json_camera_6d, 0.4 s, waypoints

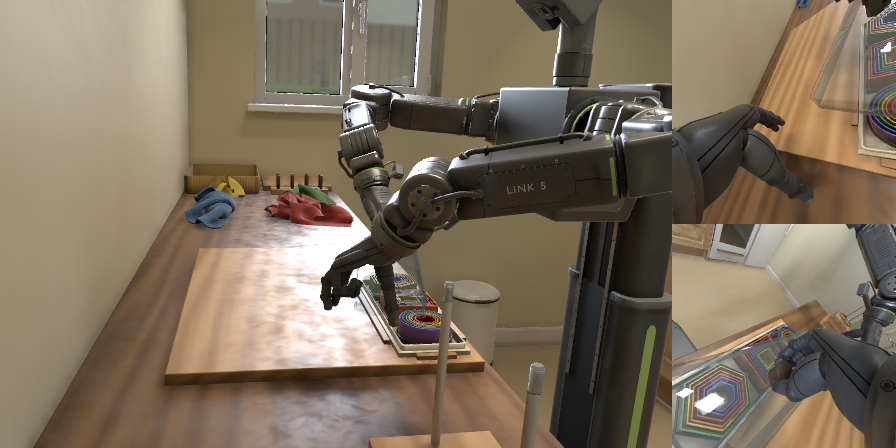R 94 52 992, -4 97 23, 43 22 -87, 14, tips 13 27 104, 20 53 105, 5 53 105, -8 36 47, -18 35 43. L 34 116 766, -4 97 22, 81 16 -57, 81, tips 13 11 103, 20 -89 104, 5 -89 105, -8 -33 56, -18 -33 50. Base. Camera 388, 4 -97 -22
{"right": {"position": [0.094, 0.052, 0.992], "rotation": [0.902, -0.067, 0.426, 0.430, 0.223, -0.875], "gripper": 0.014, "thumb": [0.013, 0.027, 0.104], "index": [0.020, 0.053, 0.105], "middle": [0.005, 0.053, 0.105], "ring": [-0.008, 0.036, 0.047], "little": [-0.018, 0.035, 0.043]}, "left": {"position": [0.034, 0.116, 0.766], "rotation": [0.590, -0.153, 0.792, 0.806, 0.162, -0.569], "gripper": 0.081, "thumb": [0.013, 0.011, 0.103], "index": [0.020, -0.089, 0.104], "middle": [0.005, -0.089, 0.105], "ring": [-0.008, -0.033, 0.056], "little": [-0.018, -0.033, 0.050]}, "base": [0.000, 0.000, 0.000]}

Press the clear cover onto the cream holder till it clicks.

{"right": {"position": [0.125, 0.067, 0.956], "rotation": [0.775, -0.117, 0.621, 0.631, 0.192, -0.751], "gripper": 0.000, "thumb": [0.015, 0.047, 0.095], "index": [0.018, 0.042, 0.101], "middle": [0.005, 0.042, 0.100], "ring": [-0.008, 0.036, 0.046], "little": [-0.018, 0.035, 0.043]}, "left": {"position": [0.034, 0.116, 0.766], "rotation": [0.591, -0.153, 0.792, 0.806, 0.162, -0.569], "gripper": 0.081, "thumb": [0.013, 0.011, 0.103], "index": [0.020, -0.090, 0.104], "middle": [0.005, -0.089, 0.105], "ring": [-0.008, -0.033, 0.056], "little": [-0.018, -0.033, 0.050]}, "base": [0.000, 0.000, 0.000]}
